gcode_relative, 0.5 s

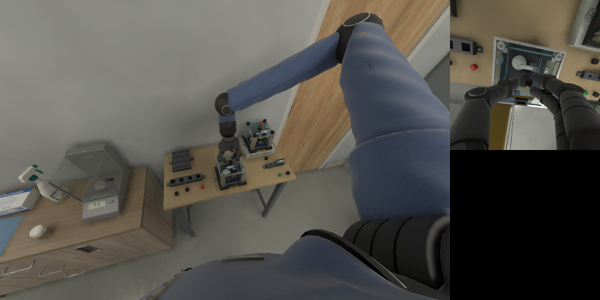R 641 -183 176, 1 -7 -100, 12 -99 7, 21, tips 0 -22 176, 15 22 178, -15 21 178. Base. Head -14 48. Camera 135 -26 857, 64 -16 -75, -25 -97 0

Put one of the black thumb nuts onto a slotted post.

G91 G1 X-10.4 Y79.7 Z18.6 A0.1 B-0.1 C5.6 S41.2
M100 (thumb) 0.0 -6.5 0.1
M100 (index) 0.0 6.3 0.0
M100 (middle) 0.0 6.6 0.0
